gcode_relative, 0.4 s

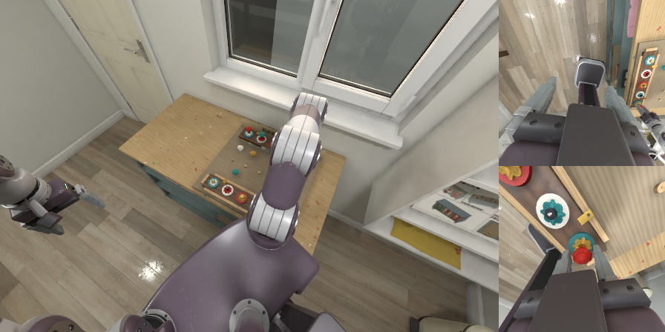R 121 -321 89, 0 -1 -100, -15 -99 1, 43. L 415 177 412, 0 0 -100, 0 -100 0, 94. Base. Head -43 57. Camera -8 -49 903, 40 -37 -84, -68 -73 0

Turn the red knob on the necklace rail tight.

T1 G91 G1 X-0.1 Y-0.1 Z0.7 A0.6 B0.1 C47.9 S43.1
